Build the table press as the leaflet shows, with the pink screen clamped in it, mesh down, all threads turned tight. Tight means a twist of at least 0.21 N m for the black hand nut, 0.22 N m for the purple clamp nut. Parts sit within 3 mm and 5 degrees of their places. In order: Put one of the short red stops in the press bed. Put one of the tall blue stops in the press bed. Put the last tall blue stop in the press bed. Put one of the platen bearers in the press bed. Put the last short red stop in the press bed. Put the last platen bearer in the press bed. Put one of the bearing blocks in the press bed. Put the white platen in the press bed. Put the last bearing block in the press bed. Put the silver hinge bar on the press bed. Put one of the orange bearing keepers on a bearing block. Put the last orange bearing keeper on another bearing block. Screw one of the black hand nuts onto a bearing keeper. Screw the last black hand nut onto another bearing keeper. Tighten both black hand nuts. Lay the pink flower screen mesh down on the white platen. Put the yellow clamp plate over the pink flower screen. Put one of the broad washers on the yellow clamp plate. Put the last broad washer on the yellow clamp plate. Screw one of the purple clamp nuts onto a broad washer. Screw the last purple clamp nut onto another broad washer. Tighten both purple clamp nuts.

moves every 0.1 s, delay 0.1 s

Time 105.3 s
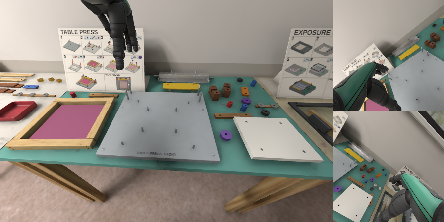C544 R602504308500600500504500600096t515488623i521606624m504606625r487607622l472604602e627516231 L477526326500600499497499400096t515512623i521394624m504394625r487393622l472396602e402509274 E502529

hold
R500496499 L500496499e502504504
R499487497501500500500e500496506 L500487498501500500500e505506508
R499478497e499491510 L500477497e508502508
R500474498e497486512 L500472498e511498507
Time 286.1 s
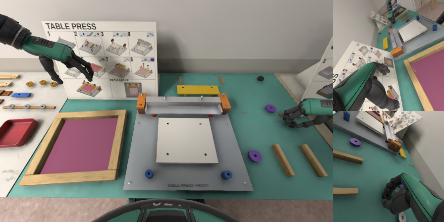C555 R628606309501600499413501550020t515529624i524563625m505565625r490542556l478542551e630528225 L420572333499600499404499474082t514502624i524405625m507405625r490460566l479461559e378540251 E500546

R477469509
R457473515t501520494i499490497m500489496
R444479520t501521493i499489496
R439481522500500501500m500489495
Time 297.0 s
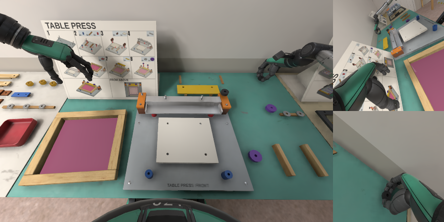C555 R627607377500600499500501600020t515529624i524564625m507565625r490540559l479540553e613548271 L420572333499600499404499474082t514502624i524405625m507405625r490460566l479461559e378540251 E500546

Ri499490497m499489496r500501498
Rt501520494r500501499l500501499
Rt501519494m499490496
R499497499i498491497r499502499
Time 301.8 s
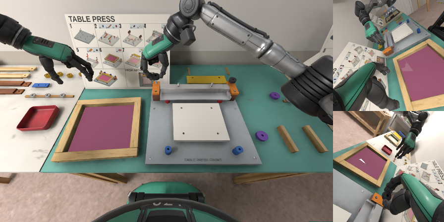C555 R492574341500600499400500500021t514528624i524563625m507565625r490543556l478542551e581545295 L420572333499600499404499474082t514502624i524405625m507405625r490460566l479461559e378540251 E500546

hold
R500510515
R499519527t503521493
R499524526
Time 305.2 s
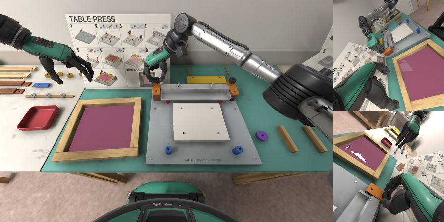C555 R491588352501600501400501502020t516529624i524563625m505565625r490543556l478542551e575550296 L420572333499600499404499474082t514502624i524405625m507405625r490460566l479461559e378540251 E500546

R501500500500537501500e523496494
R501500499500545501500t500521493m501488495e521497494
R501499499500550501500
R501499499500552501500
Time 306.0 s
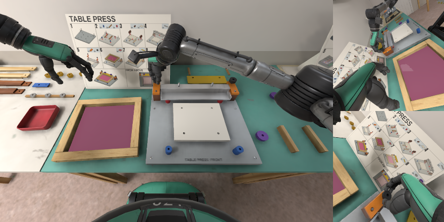C555 R491588352499600500477500597020t515530624i524564625m507566625r490543556l478542551e574549296 L420572333499600499404499474082t514502624i524405625m507405625r490460566l479461559e378540251 E500546

R500499499500543499500e463498507
R500499499500521499500
hold
hold
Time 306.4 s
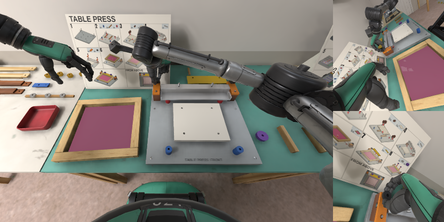C555 R491588352499600500526500597020t515529624i524564625m507566625r490543556l478542551e565549297 L420572333499600499404499474082t514502624i524405625m507405625r490460566l479461559e379540251 E500546

Rt501518494i498491497m499488495 Lt501498500m500501500
Rt501509498i499496499m499494498 Lt501493500i500506500m500506500
Rt500499500i500501500m501500500 Lt500487500i500511500m500512500
Rm501501500 Lt500487500i500512500m500512500
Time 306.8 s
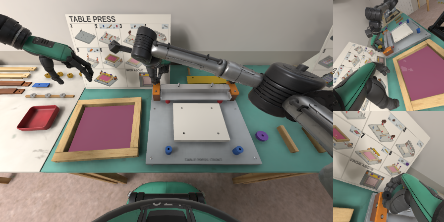C555 R491588352499600500526500597022t515529624i524564625m506567625r490543556l478542551e565549298 L420572333499600499404499474070t515496624i524411626m507411625r490460566l479461559e378540251 E500546

Rt500498500i500501500m500502500 Lt500487500i500511500m500512500
R501499499t500498500i500502500m500502500 Lt500494500i500507500
Rt500497500i500503500m500503500 Lt500492500i499504500r500500499l500500499
Rt500493500i499508499m500507499r500499502l500499501 Lt500501500i500502500r500500499l500500501
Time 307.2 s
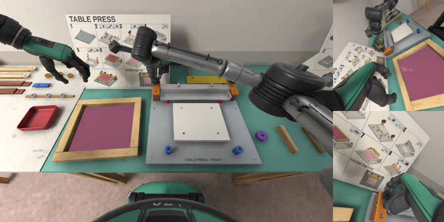C555 R491588352499600500526500597027t515526624i525568626m507570626r490543556l478542551e565549298 L420572333499600499404499474047t515484624i524422626m507422625r490460566l479461559e378540251 E500546

Ri499508499m500504499r500498506l501498505 Lt500497500i500505500m500504500r499500500l500500501
Ri499505500m499503500r500499504l500499504 Lt500494499m500504499r499500500l501500500
Rr501498504l501498504 Lt501480496i499510498m499510497r500500498l500500498
Rr501498504l501499504 Lt500499500i500502500m500501500r501500500l500500499
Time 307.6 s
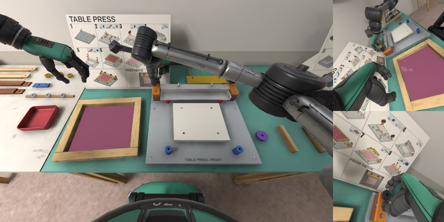C555 R491588352499600500526500597039t515521624i523575625m506574625r490541561l478540555e565549298 L420572333499600499404499474033t515476623i524427625m506427624r490460565l479461559e378540251 E500546

Ri500499500l501499504 Li500499500
Rr500500502 Ll500500501
Rr500500502
hold
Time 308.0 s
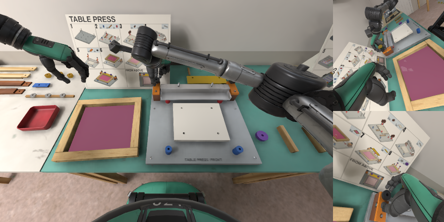C555 R491588352499600500526500597039t515520624i523574625m506574625r491539565l479539559e565549298 L420572333499600499404499474038t515480624i524427625m506426625r491460566l478461559e378540251 E500546

Rr499501501
R502490500500498500500r499501501 L508500502500493500500
R507476500500495500500 L521501505500483500500
R517473500500487500500 L531502507500476500500
R528483500500477500500 L536502508501472500500
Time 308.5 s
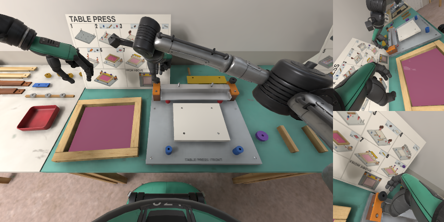C555 R494581352499600500517500599039t515520624i523574625m506574625r490540566l479539559e570547298 L428573335499600498411498455039t515480624i524426625m506426625r491460566l478461559e378540251 E500546

R536493500500470500500 L537502509501470500500
R538498500500468500500e554499481 L538502509501470500500
R537499500500469500500e549498478 L537502509501471500500
R537499500500469500500e543498476 L536502509501471500500
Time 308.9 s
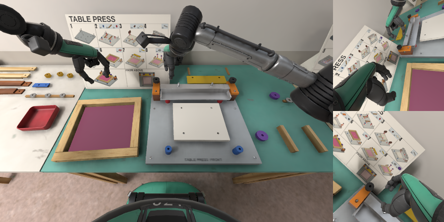C555 R509579352500600500473500596039t515520624i523574625m506574625r490540566l479539559e591546290 L442574339498600498438497422039t515480624i524426625m507426625r491460566l478461559e380542254 E500546

R537499500500469500500 L536502509502470499500
R537500500500469501500 L536503509501470500500
R537500501499469501500 L536502510501470500500
R538499501499468500500 L537502510501470500500
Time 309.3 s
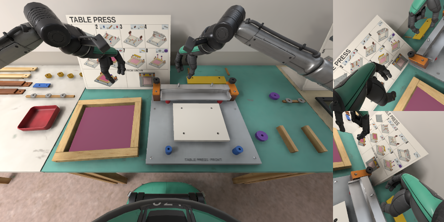C555 R524579352500600500434500575039t515520624i523574625m506574625r490540566l479539559e604546281 L457576344499600499476499403039t515480624i524426625m507426625r491460566l478461559e387547267 E500546

R537499501500468500500 L536503510500470500500
R537499501500469500500 L536503509500470500500e542506540
R537500501500469500500 L536503509500470501500e546503538
R537499501500469500500 L536503509500470501500e551503536
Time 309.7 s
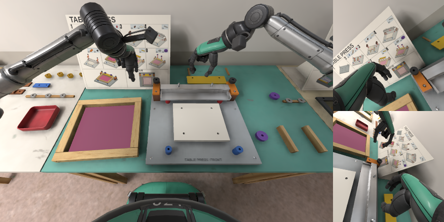C555 R540579352500600500408500538039t515520624i523574625m506574625r490540566l479539559e608546277 L472577348499600499520499402039t515480624i524426625m507426625r491460566l478461559e404550283 E500546

R537499501500468500500 L536503510500470501500e555503531
R537499501500468499500 L536504510500471501500e557501526
R536498501500468499500 L531506508500475500500e549497519
R536500500499469499500 L523511505500481500500e534495512
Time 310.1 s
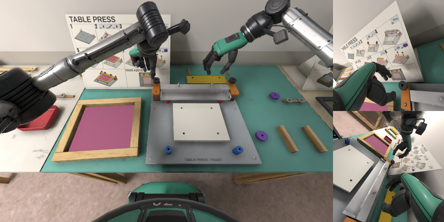C555 R555578353499600501400499493039t515520624i523574625m506574625r490540566l479539559e605545281 L487579351499600499557499418039t515480624i524426625m507426625r491460566l478461559e426550294 E500546

R536499500499469499500 L512511502501489500500e519495506
R536499500500468498500 L504505501
R531502500500472498500
R524509500500479498500
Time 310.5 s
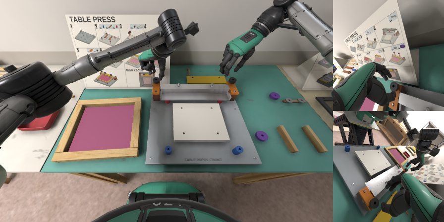C555 R570578353498600501412499452039t515520624i523574625m506574625r490540566l479539559e598541287 L490582352499600500565500424039t515480624i524426625m507426625r491460566l478461559e431549296 E500546

R515509500499487498500
R507505500499494499500
hold
L500500499
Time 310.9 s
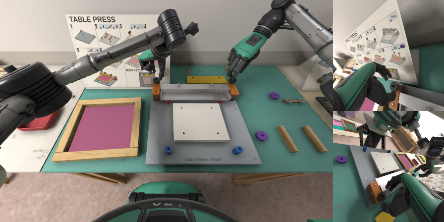C555 R574581353498600500418499442039t515520624i523574625m506574625r490540566l479539559e595540289 L490582352499600499565500424039t515480624i524426625m507426625r491460566l478461559e431549296 E500546

hold
hold
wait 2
R499501499 L500500500
R499507499 L500506500
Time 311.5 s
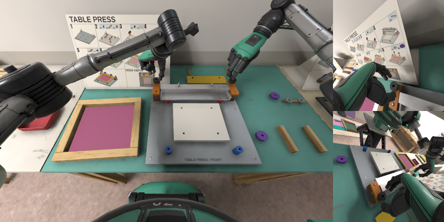C555 R574581353499600500418499442039t515520624i523574625m506574625r490540566l479539559e595540289 L490582352499600499565500424039t515480624i524426625m507426625r491460566l478461559e431549296 E500546

R500514499500500499500 L500512499499499500500
R500517499 L499515499
R499515500 L500514500
R500509500 L499509500
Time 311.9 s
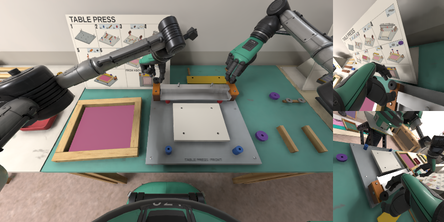C555 R574587352500600499418500442039t515520624i523574625m506574625r490540566l479539559e595543289 L490587352499600499565499424039t515480624i524426625m507426625r491460566l478461559e431551295 E500546

L500503499
R500500499
hold
hold
